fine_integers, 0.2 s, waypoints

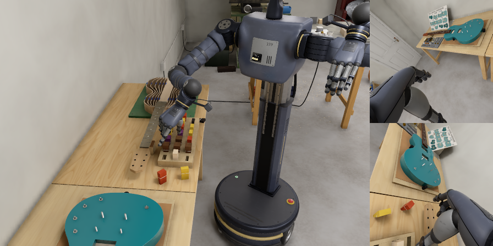R 638 -130 182, 4 -25 -97, 100 0 5, 72, tips 15 -12 123, 16 106 124, 6 44 74, -10 40 66, -21 39 60. L 399 382 463, 0 0 -100, -100 0 0, 96, tips 15 12 123, 21 -106 124, 4 -106 125, -13 -107 122, -28 -104 102. Base. Camera 1393 581 877, -66 -55 -52, -63 78 -3
63802,-12964,18231,20757,20611,-2122,7192,1508,-1227,12299,1554,10551,12380,593,4379,7421,-961,4039,6607,-2097,3854,6024,39898,38177,46301,22187,-22214,-4,9600,1503,1198,12309,2111,-10565,12424,396,-10618,12530,-1255,-10691,12154,-2814,-10437,10222,0,0,0

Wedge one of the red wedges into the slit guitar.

63353,-14471,18208,22022,19566,-2710,7194,1493,-1192,12310,1550,10560,12398,586,4345,7466,-966,4054,6598,-2073,3855,6021,39919,38151,46313,22187,-22217,-2,9600,1502,1197,12309,2112,-10564,12424,395,-10617,12530,-1256,-10692,12153,-2814,-10436,10223,1,0,-3
